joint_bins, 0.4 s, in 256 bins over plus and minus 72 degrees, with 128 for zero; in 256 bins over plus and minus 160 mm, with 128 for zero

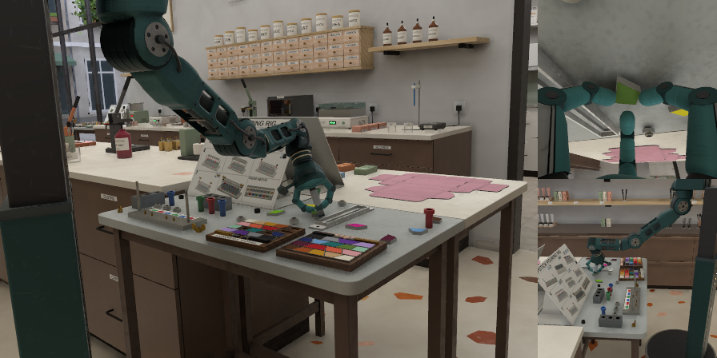R joints -34 47 48 -31 -109 -36, 582 247 10, 34 6 -94, 33 93 18, 26, tips 0 -24 136, 21 12 136, -13 8 132. Torso joints 687. Base. Camera -49 -967 362, 36 92 -18, 93 -37 -5

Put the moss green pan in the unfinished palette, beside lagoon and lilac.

126 101 187 120 126 100 16 128 130 128 127 127 128 129 127 128 128 128 128 128
